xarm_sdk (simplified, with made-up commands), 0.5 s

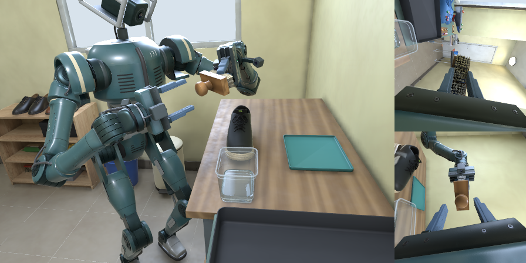R 473 -64 290, 10 98 16, -16 -14 98, 62. L 494 53 315, 55 -82 -16, -2 -21 98, 29. Base. Camera 1064 -482 517, -72 55 -42, 63 77 -7
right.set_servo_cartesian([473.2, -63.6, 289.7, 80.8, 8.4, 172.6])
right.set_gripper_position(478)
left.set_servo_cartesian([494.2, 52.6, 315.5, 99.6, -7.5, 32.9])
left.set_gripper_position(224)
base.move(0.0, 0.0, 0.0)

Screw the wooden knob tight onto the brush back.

right.set_servo_cartesian([477.6, -64.9, 291.2, 78.0, 11.8, 171.2])
left.set_servo_cartesian([494.2, 52.4, 315.3, 99.5, -7.5, 32.9])
left.set_gripper_position(0)
base.move(0.1, 0.1, 0.0)
